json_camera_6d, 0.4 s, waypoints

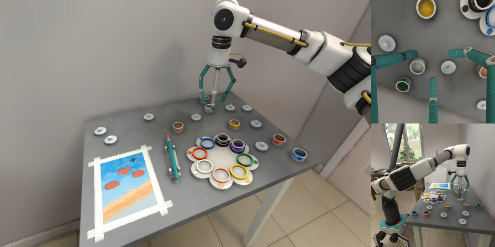R 107 -85 689, -2 78 63, -95 18 -26, 63, tips 0 -38 199, 33 19 199, -33 19 199. Base. Camera 441, 1 -79 -62
{"arm": {"position": [0.107, -0.085, 0.689], "rotation": [0.315, 0.599, -0.736, -0.949, 0.183, -0.257], "gripper": 0.063, "thumb": [0.000, -0.038, 0.199], "index": [0.033, 0.019, 0.199], "middle": [-0.033, 0.019, 0.199]}, "base": [0.000, 0.000, 0.000]}

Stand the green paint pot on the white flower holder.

{"arm": {"position": [0.092, -0.144, 0.781], "rotation": [0.312, 0.588, -0.747, -0.950, 0.182, -0.253], "gripper": 0.063, "thumb": [0.000, -0.038, 0.199], "index": [0.033, 0.019, 0.199], "middle": [-0.032, 0.019, 0.199]}, "base": [0.000, 0.000, 0.000]}
